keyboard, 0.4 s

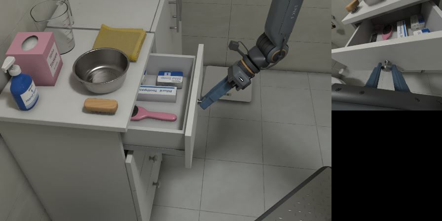R 89 851 833, -73 65 -18, 14 40 90, 34. Camera 898, -3 73 69, 100 5 0

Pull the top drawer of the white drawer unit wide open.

> d80 s11 x34
